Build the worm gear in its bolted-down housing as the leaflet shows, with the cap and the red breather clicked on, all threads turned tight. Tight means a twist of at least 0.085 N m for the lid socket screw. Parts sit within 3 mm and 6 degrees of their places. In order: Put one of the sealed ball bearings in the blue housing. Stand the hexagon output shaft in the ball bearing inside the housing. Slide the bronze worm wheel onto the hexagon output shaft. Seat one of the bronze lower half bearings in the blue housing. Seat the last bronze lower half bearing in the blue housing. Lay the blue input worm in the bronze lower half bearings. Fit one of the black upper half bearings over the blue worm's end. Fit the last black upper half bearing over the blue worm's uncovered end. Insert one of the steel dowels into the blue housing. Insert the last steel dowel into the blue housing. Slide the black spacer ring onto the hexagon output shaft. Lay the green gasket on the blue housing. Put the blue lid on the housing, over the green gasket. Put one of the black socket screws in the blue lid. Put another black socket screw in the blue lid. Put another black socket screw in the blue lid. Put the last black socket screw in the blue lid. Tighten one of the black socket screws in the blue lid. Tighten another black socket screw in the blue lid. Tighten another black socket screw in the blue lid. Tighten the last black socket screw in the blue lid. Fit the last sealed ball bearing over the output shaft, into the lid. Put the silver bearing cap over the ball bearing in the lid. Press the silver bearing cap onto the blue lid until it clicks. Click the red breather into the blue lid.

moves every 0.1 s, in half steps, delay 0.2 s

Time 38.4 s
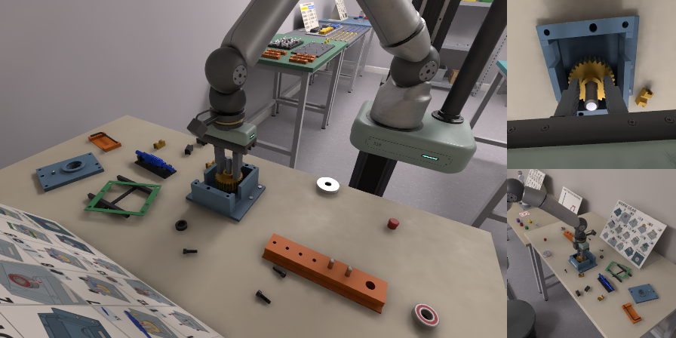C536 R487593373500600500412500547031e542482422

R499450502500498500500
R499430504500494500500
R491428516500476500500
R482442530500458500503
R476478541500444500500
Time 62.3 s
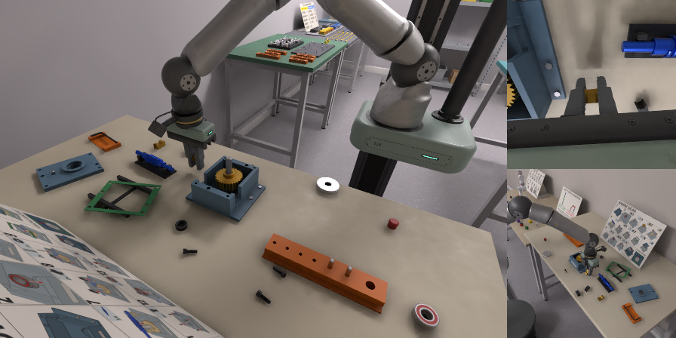C536 R465602392504600506412500547014e530496428

R500518500
R500518500
R499514502
hold
R500502500
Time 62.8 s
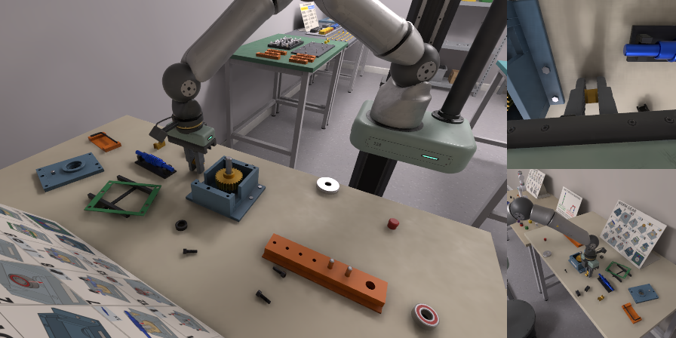C536 R465605392503600506412500547014e529498428

hold
hold
R500500500500500500516
hold
hold
hold
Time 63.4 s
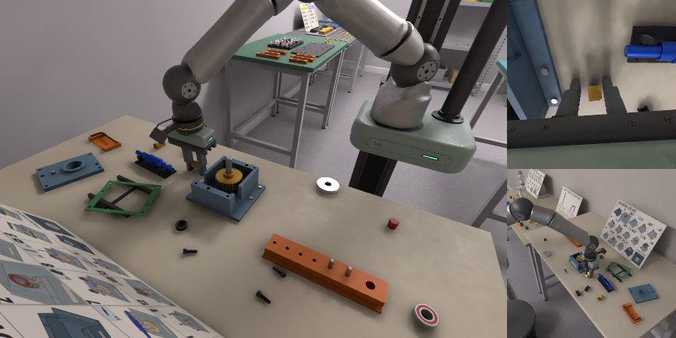C536 R465605392503600506412500547030e528498427

hold
hold
R498498499497504503500
R494496498494506504500
R492494497492508504500
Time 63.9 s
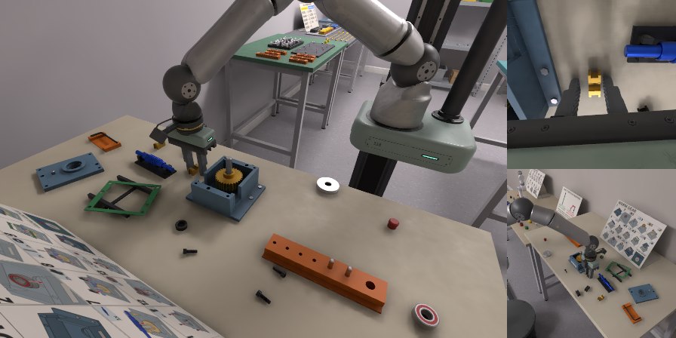C536 R465605392503600506412500548030e528498427

R494494498492508504500
R496496499495504503500
R498498499
hold
R500500500500500500469
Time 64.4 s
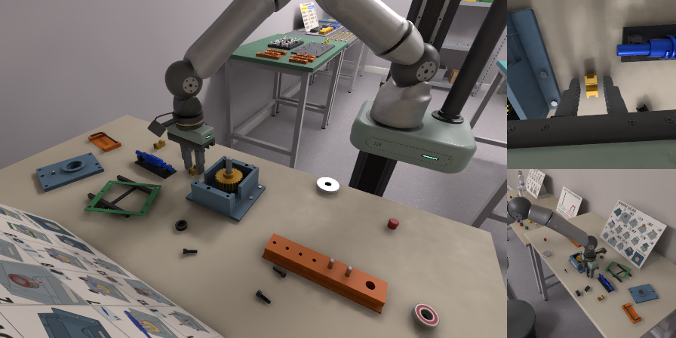C536 R463604391500600500415500552030e529497430

R500500500
hold
hold
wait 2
R500488500
R501474496
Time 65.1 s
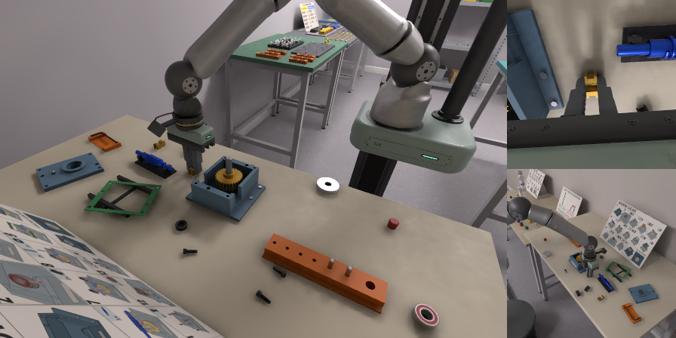C536 R463604391500600500415500552014e529497430

R508454482
R514440463500498500500
R525436437500494500500
R533442420500492500500
R532458422500494500500
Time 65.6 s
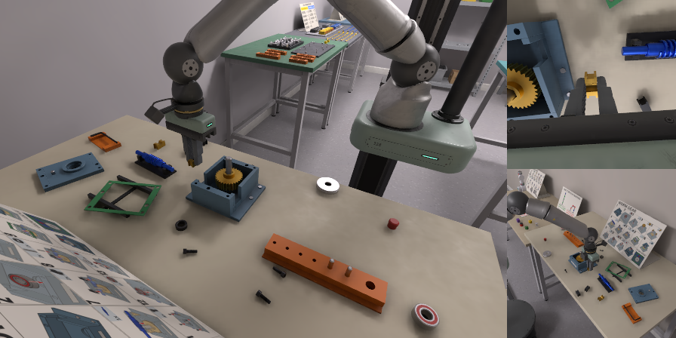C536 R466593386500600500414500552014e532492428

R525478437501494498500
R515504463
R505520485
R501518498
R500512500
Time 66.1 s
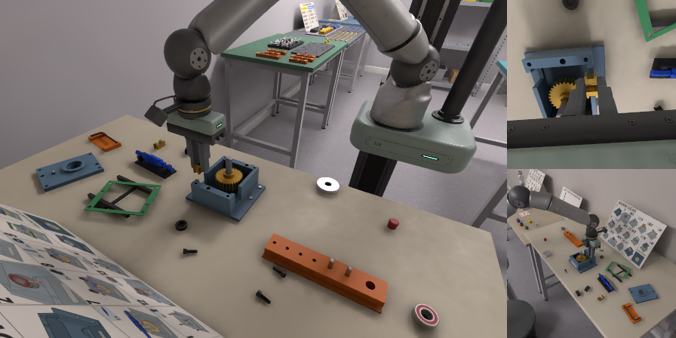C536 R472588369501600500412501547014e536490419

hold
R500502500
hold
hold
R500504500
R500506500499500502500
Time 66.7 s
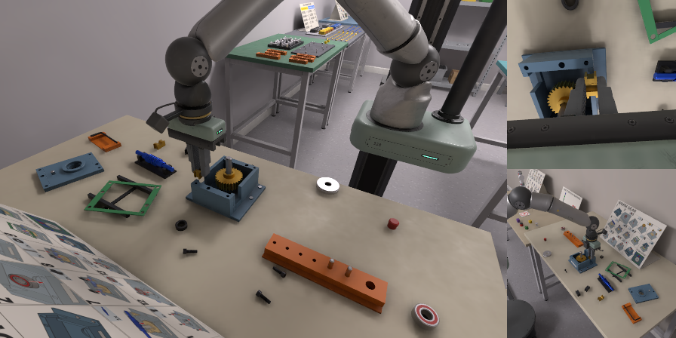C536 R472589369501600500412501547014e536490419

hold
hold
R500504500
R500506500
R500506500
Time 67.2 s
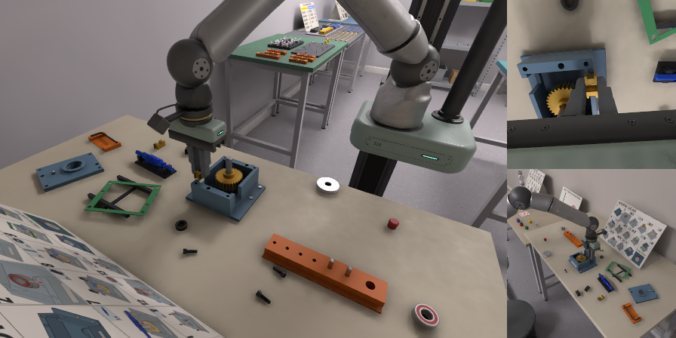C536 R472590369500600500412500547014e536490419

hold
R500502500
hold
hold
hold
R500506500
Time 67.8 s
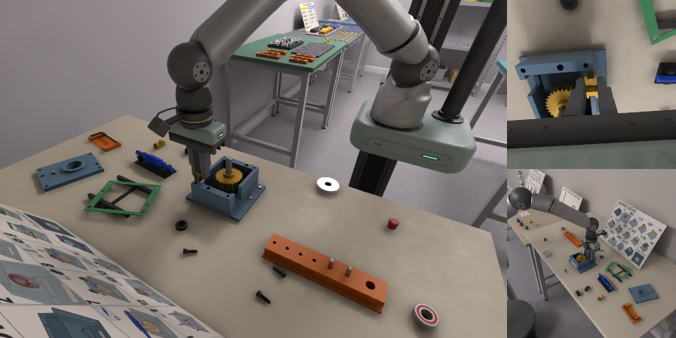C536 R472591369500600500412500547014e535491419

R500514500e492508506
R500518500
R500520500
R500520500
R500520500
R500516500
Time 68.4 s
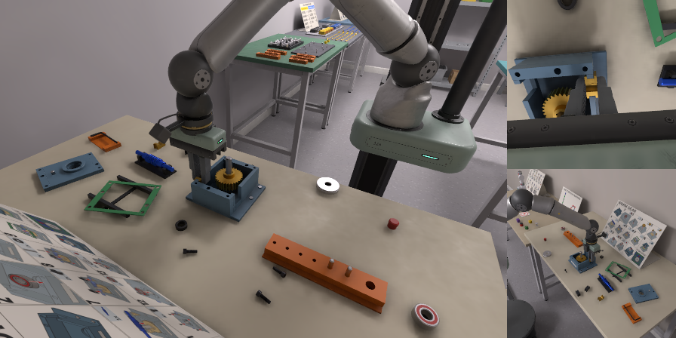C536 R472595369500600500412500547014e534493419

R500510500
R500504500
hold
hold
R500502500500500500510
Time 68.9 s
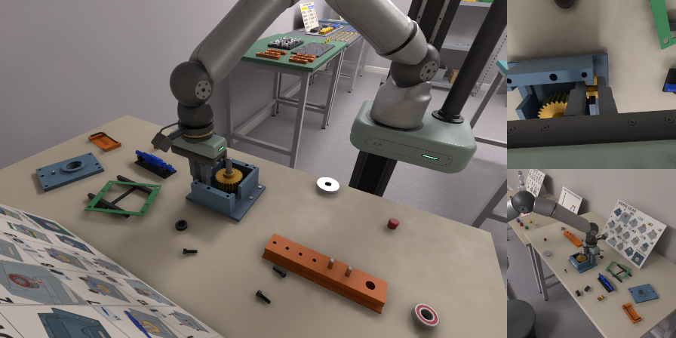C536 R472599369500600500412500547014e533494419

R500502500500500500506
R500500500
hold
hold
hold
R500486500
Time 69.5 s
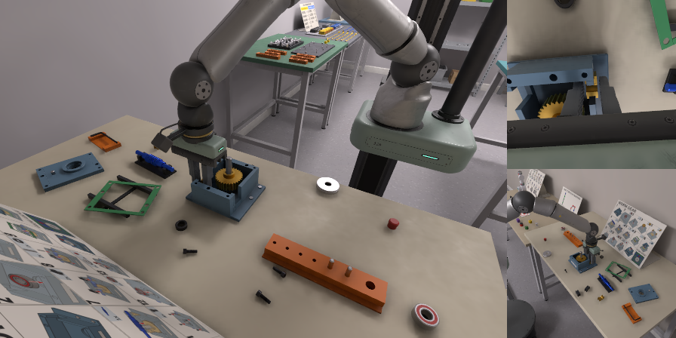C536 R472599369500600500412500547020e533494419

R500470500
R496444505
R489428515
R466444546
R441476575500500500503
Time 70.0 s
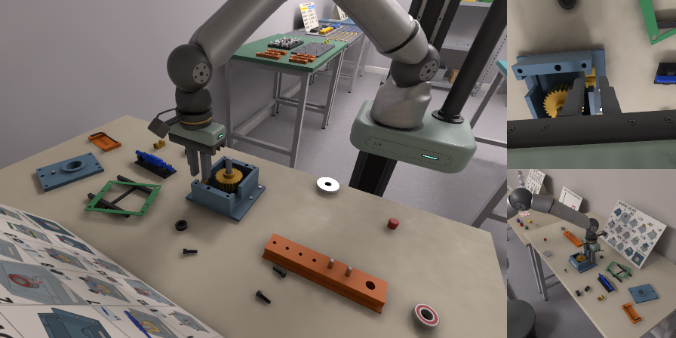C536 R471590370500600500412500547020e535491420

R427498594
R425506597
R424510597500498500500
R424510597500498500504
R425510599
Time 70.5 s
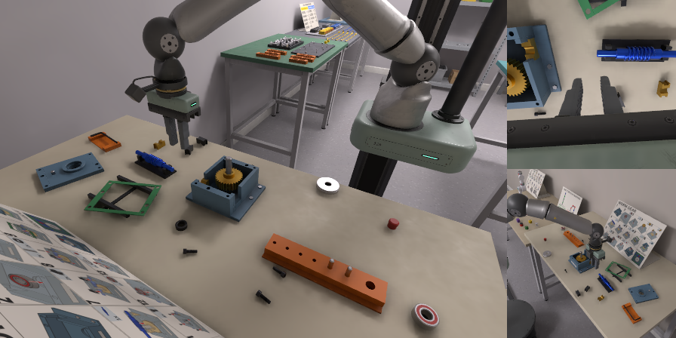C536 R454585392500600500412500547023e531494430

R426512596
R434518584
R446524568500500500503
R470528541
R489530513
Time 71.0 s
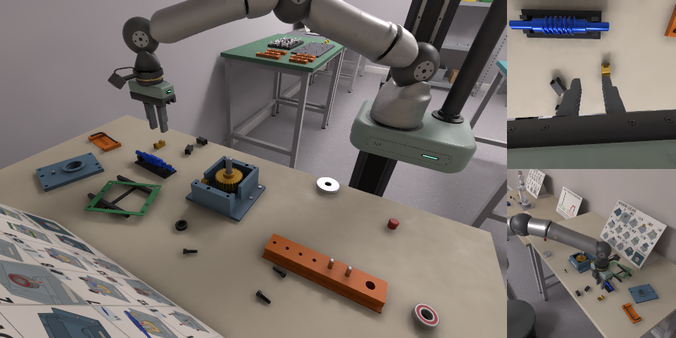C536 R435589418500600499411501546030e522510438

R497522501
R498516499
hold
hold
hold
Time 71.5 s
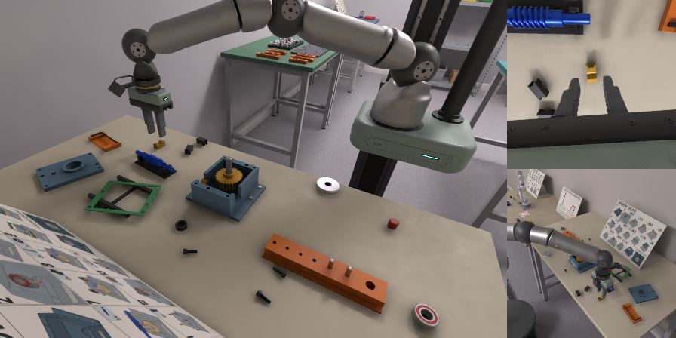C536 R432595421500600499411500546030e519519439

hold
R500508500
R499520502
R499532502
R500536500e496518507
R502532501
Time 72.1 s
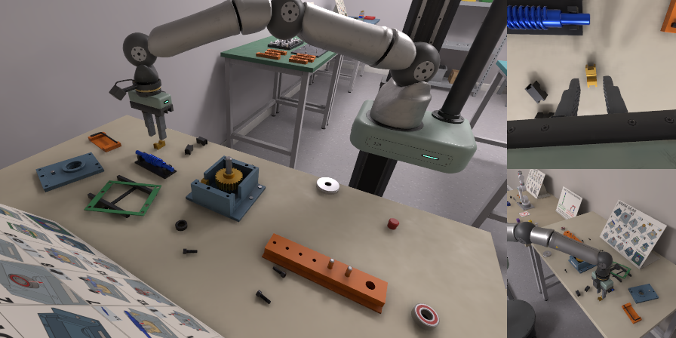C536 R432598422500600500411500546030e518520439

R500522500
R500512500
hold
hold
R500500500502500501469
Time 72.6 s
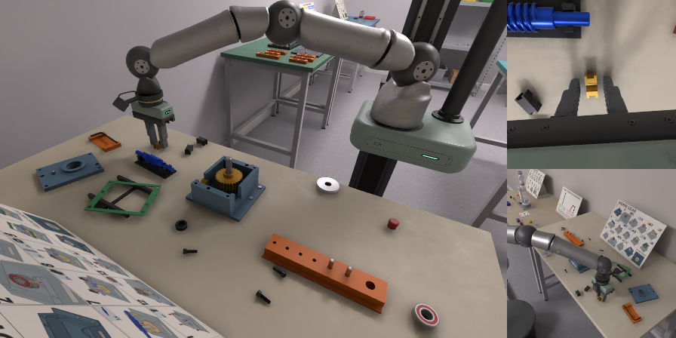C536 R432604421500600500411500546030e517523440

hold
hold
hold
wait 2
R500488500
R503474497
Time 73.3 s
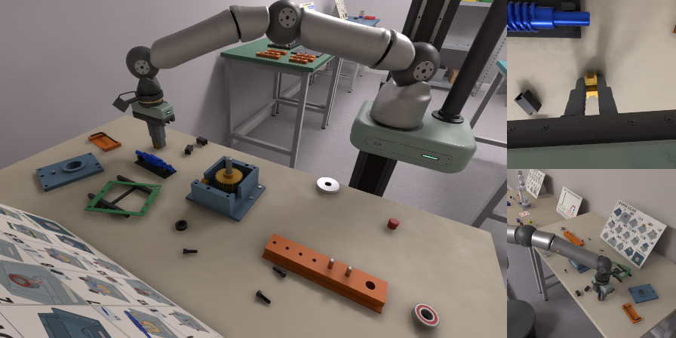C536 R432604421500600500411500546014e518523440

R516456484
R529446470
R551450447
R568460428
R577464420
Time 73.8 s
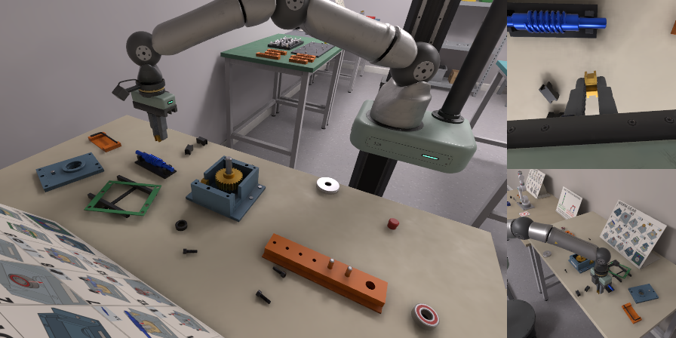C536 R437594417499600500411499546014e520514439

R579466421
R577466420e539442479
R577466420
R577466420498500499500
R577466420
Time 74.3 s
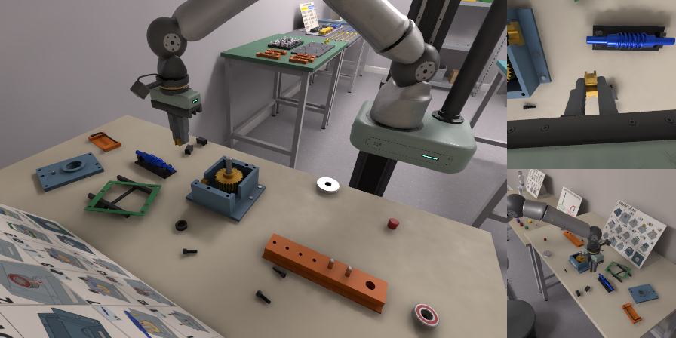C536 R460584392499600500411499546014e533490432

R577466420
R575468420
R575470420501502498500
R574478423
R561506436
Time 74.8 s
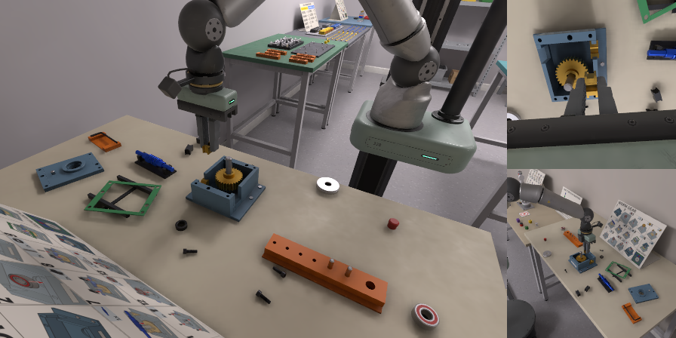C536 R479576372499600500411499547014e543480425

R547534453
R528552472e488514485
R511556487
R501546496
R500532500
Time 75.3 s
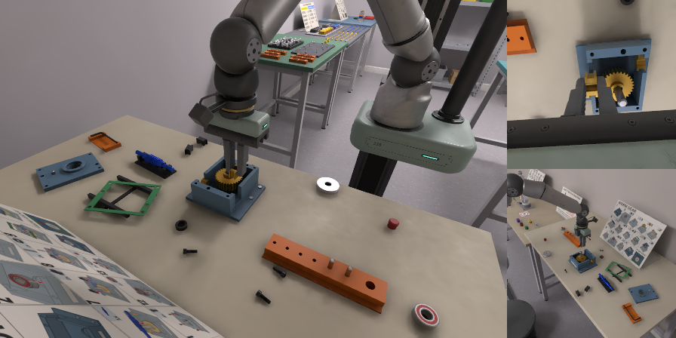C536 R492584359500600500412500547014e545480416

R501520503
R500512500
hold
R500500500
hold
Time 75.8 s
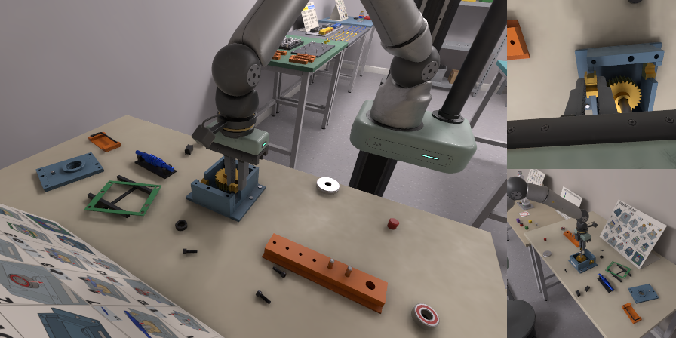C536 R493589358500600500412500547014e544482415

hold
R499504502
R499510502
R500510500
R500506500
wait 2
R500502500
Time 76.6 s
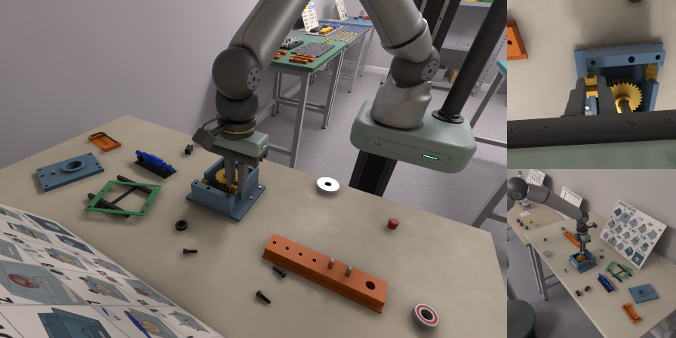C536 R493590359500600500412500547014e543482415

R499500497
hold
R500500500
hold
hold
R500502500
R500504500
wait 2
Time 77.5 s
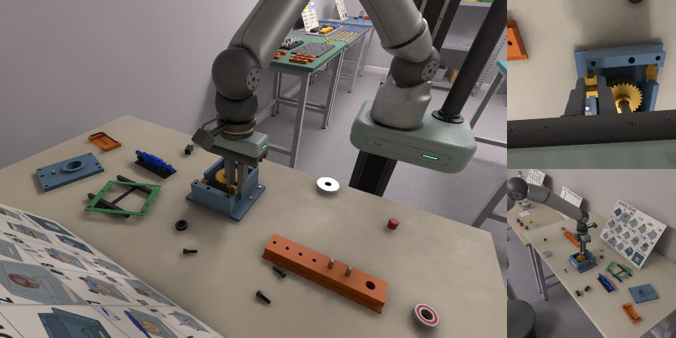C536 R492591358500600500412500547014e543483415

hold
R500510500
R500520500
R500528500
R500530500
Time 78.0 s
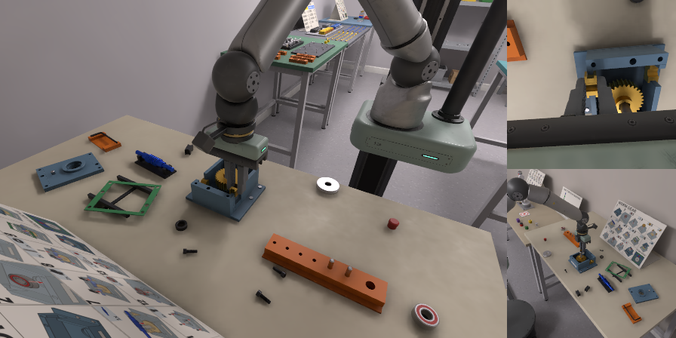C536 R492593358500600500412500547014e542484414

R500526500
R500516500
R500508500
hold
hold
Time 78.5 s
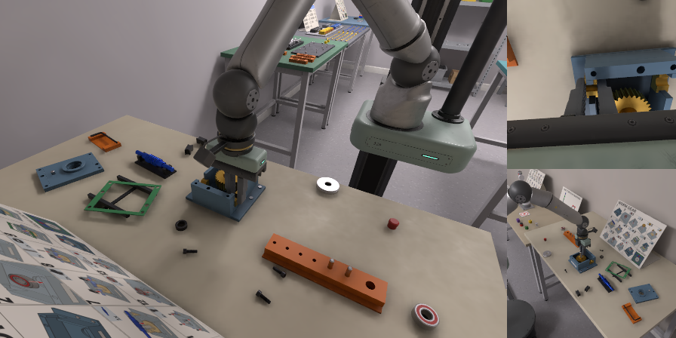C536 R492599358500600500412500547014e541486413

R500500500500500500510
R500500500500500500506
hold
hold
hold
hold
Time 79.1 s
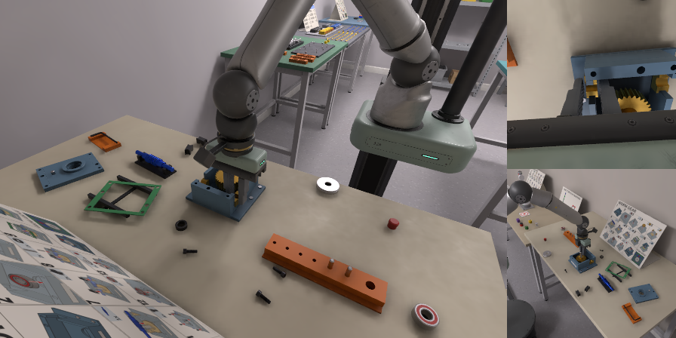C536 R492599358500600500412500547020e541486413

R500488500
R500470500
R495442503
R484428510500500500503
R451442532500502500500
R417470554500504500512
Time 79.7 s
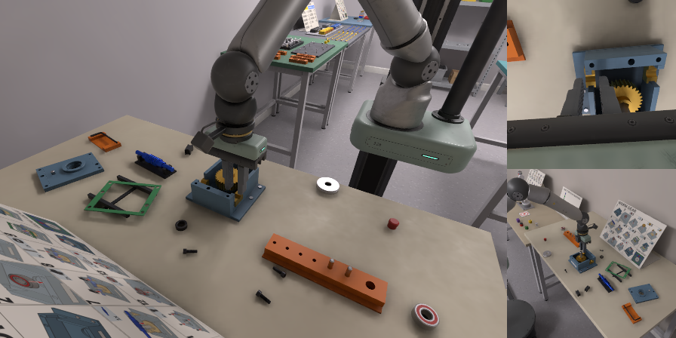C536 R491587359500600500412500547023e544482416

R400490566500506500500
R398498567500506500513e456544532
R395500568500506500500
R393502570500506500513
R395502568
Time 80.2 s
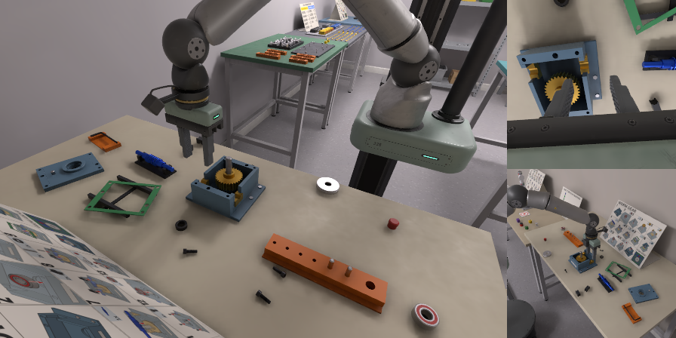C536 R468583375500600500414500551048e537488422

R398504567499504502514
R408508560499506502500
R425516549502504501509
R455526529
R482530509499502502500
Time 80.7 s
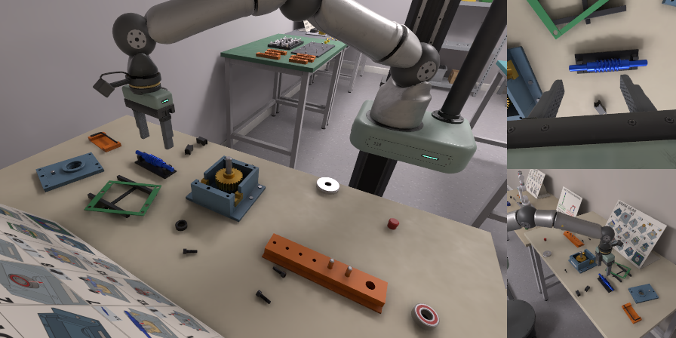C536 R440584393500600500416500555084e524508426

R496522501
R498514499
R500508500
hold
hold
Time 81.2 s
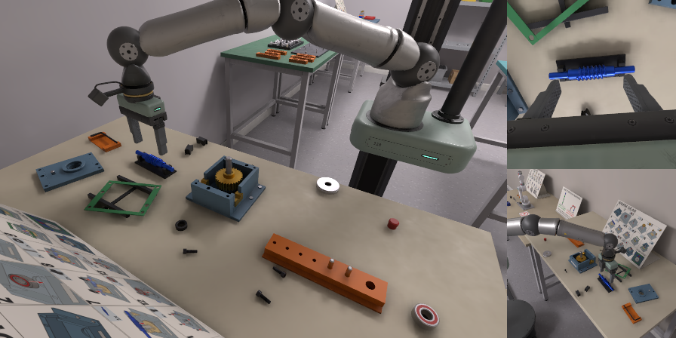C536 R436590395500600500417500556084e520517425

hold
R500506500
R500516500
R502528501
R500534500500498500500
R499528502
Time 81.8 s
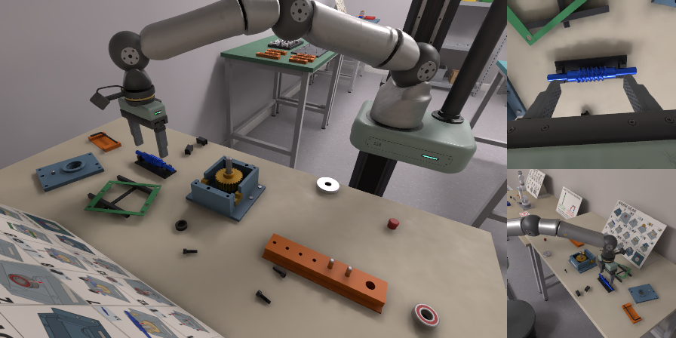C536 R436594395500600500417500556084e520518425

R500520500
hold
R500504500
R500500500500500500460
R500500500500500500460
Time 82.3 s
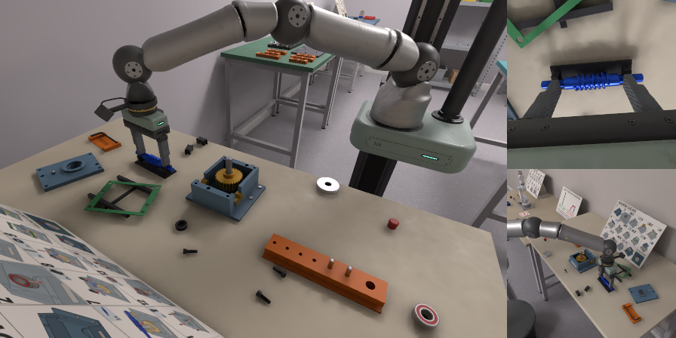C536 R436599395500600500416500555084e520520426

R500500500500500500460
R500500500500500500490
R500500500500500500490
R500500500500500500490
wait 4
R500488500
R503472497
R519452487
R539442473500498500500
